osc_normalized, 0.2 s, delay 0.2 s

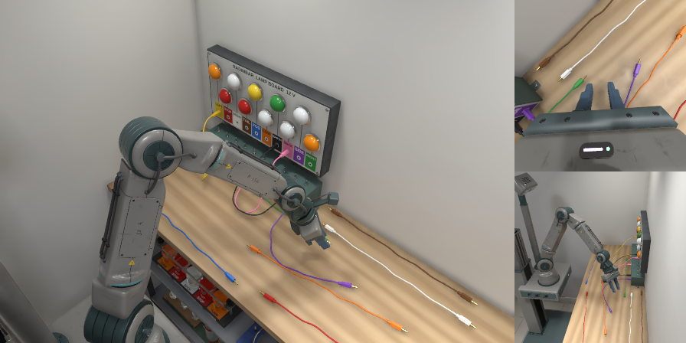R 577 -149 82, 39 -32 -87, -63 -77 0, 27. Base. Camera -47 -486 960, 54 50 -68, 69 -72 1

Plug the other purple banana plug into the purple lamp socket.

[-0.062, -0.208, -0.090, -0.030, -0.027, -0.183, 0.49, 0.000, 0.000, 0.000]
